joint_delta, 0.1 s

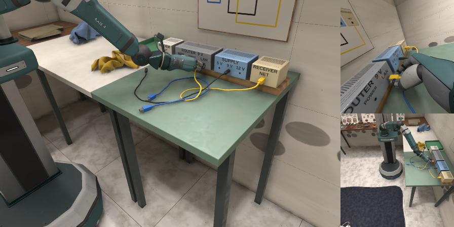R joints -48 67 72 -28 71, 573 624 53, 3 88 -47, 100 -2 3, 2, tips 15 36 123, 15 61 125, 7 45 63. Torso joints 615. Base. Camera 1070 -80 417, -57 60 -56, 75 66 -7

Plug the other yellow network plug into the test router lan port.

R496500495504499498t505526488i505472487m500500500 B500500500
